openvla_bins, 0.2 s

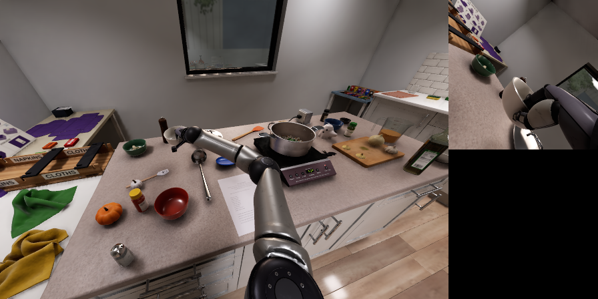R -222 -40 748, -27 50 83, -53 -79 30, 0, tips 12 34 104, 18 44 106, 4 43 105, -10 45 102. Base. Head -51 35. Camera 1465, 0 -81 -58

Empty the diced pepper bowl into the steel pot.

109 149 143 130 123 120 1 128 128 128 128 128 128 128 128 128 128 128 128 128 128 128 128 128
